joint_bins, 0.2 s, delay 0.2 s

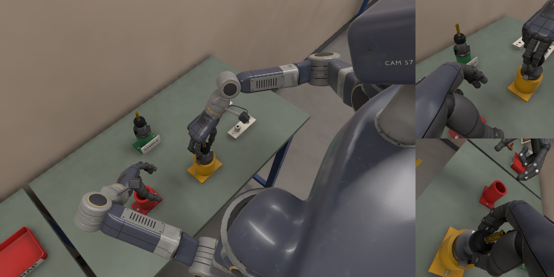R joints 37 59 -92 88 82 -57 -39, 442 -19 143, -1 0 -100, 9 100 0, 33, tips 14 22 124, 24 71 125, 5 71 125, -10 42 57, -22 41 51. L joints 20 21 7 90 50 -106 -28, 443 194 182, -28 -50 -82, -87 50 -1, 81, tips 15 1 124, 23 -95 126, 6 -94 126, -10 -41 66, -22 -39 59. Torso joints 766. Base. Camera 56 350 962, 40 -40 -82, -72 -69 -1

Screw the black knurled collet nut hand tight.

130 105 128 148 48 106 226 49 128 128 128 128 128 128 128 128 128 128 128 128 128 128 128 128 128 128 128 128 128 128 214 128 128 128 128 128 128 128 128 128 128 128 128 128 128 128 128 128 128 128
